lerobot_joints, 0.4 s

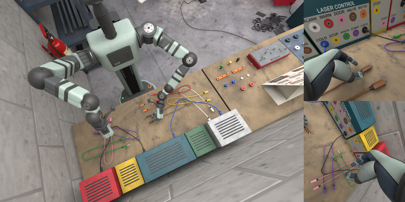R joints 139 27 47 96 68 -25 -36, 490 -223 317, -41 -17 -90, 91 4 -42, 11, tips 12 23 104, 13 57 105, 5 36 62, -8 34 55. L joints 76 37 56 104 -7 30 -44, 481 31 41, 1 -60 -80, -100 4 -4, 12, tips 13 -22 104, 13 -57 105, 6 -36 62, -8 -34 55. Torso joints 794. Base. Camera 732 -5 1092, -35 8 -93, 41 91 -8
{"right_j1.pos": 138.5, "right_j2.pos": 27.5, "right_j3.pos": 46.8, "right_j4.pos": 96.4, "right_j5.pos": 68.3, "right_j6.pos": -25.5, "right_j7.pos": -36.3, "right_grip.pos": 14, "right_thumb_x.pos": 12.2, "right_thumb_y.pos": 22.6, "right_thumb_z.pos": 104.2, "right_index_x.pos": 12.9, "right_index_y.pos": 56.6, "right_index_z.pos": 105.0, "right_middle_x.pos": 5.4, "right_middle_y.pos": 36.0, "right_middle_z.pos": 61.8, "right_ring_x.pos": -8.3, "right_ring_y.pos": 33.6, "right_ring_z.pos": 55.2, "left_j1.pos": 75.9, "left_j2.pos": 37.4, "left_j3.pos": 55.8, "left_j4.pos": 104.3, "left_j5.pos": -7.4, "left_j6.pos": 30.5, "left_j7.pos": -44.2, "left_grip.pos": 15, "left_thumb_x.pos": 13.2, "left_thumb_y.pos": -21.6, "left_thumb_z.pos": 104.4, "left_index_x.pos": 12.9, "left_index_y.pos": -57.0, "left_index_z.pos": 105.2, "left_middle_x.pos": 5.7, "left_middle_y.pos": -36.1, "left_middle_z.pos": 61.8, "left_ring_x.pos": -8.1, "left_ring_y.pos": -33.6, "left_ring_z.pos": 55.2, "t1.pos": 794.2, "forward.pos": 0.0, "left.pos": 0.0, "turn_left.pos": 0.0}

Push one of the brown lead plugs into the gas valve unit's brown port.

{"right_j1.pos": 139.0, "right_j2.pos": 27.5, "right_j3.pos": 46.6, "right_j4.pos": 97.2, "right_j5.pos": 67.7, "right_j6.pos": -25.1, "right_j7.pos": -38.7, "right_grip.pos": 14, "right_thumb_x.pos": 12.4, "right_thumb_y.pos": 22.7, "right_thumb_z.pos": 104.2, "right_index_x.pos": 12.8, "right_index_y.pos": 56.3, "right_index_z.pos": 105.0, "right_middle_x.pos": 5.4, "right_middle_y.pos": 36.1, "right_middle_z.pos": 62.0, "right_ring_x.pos": -8.3, "right_ring_y.pos": 33.6, "right_ring_z.pos": 54.8, "left_j1.pos": 76.0, "left_j2.pos": 37.5, "left_j3.pos": 55.8, "left_j4.pos": 104.4, "left_j5.pos": -7.4, "left_j6.pos": 30.5, "left_j7.pos": -44.3, "left_grip.pos": 15, "left_thumb_x.pos": 12.9, "left_thumb_y.pos": -20.9, "left_thumb_z.pos": 104.3, "left_index_x.pos": 12.8, "left_index_y.pos": -56.8, "left_index_z.pos": 105.2, "left_middle_x.pos": 5.7, "left_middle_y.pos": -36.1, "left_middle_z.pos": 61.9, "left_ring_x.pos": -8.2, "left_ring_y.pos": -33.6, "left_ring_z.pos": 55.3, "t1.pos": 794.2, "forward.pos": 0.1, "left.pos": 0.0, "turn_left.pos": 0.0}
